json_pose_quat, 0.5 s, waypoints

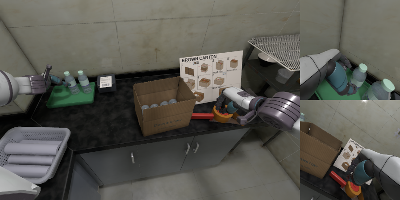R 665 -121 208, 24 13 -96, 83 48 27, 0, tips 20 52 152, 30 66 155, 5 65 154. L 635 787 127, 68 -11 -73, -16 -99 1, 63, tips 21 -16 153, 30 -99 155, 6 -100 154. Base. Head 20 46. Camera 158 28 699, 65 24 -72, 35 -94 0
{"right": {"position": [0.665, -0.121, 0.208], "rotation": [0.071, 0.496, 0.858, 0.118], "gripper": 0.000, "thumb": [0.020, 0.052, 0.152], "index": [0.030, 0.066, 0.155], "middle": [0.005, 0.065, 0.154]}, "left": {"position": [0.635, 0.787, 0.127], "rotation": [0.032, 0.927, -0.073, 0.367], "gripper": 0.063, "thumb": [0.021, -0.016, 0.153], "index": [0.030, -0.099, 0.155], "middle": [0.006, -0.100, 0.154]}, "base": [0.000, 0.000, 0.000], "head": [0.358, 0.799]}

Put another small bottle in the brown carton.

{"right": {"position": [0.666, -0.121, 0.208], "rotation": [0.068, 0.501, 0.855, 0.118], "thumb": [0.022, 0.053, 0.151], "index": [0.030, 0.063, 0.154]}, "left": {"position": [0.672, 0.781, 0.087], "rotation": [0.033, 0.927, -0.073, 0.367], "gripper": 0.074, "thumb": [0.021, -0.011, 0.153], "index": [0.030, -0.105, 0.155], "middle": [0.006, -0.106, 0.154]}, "base": [0.000, 0.000, -0.001]}
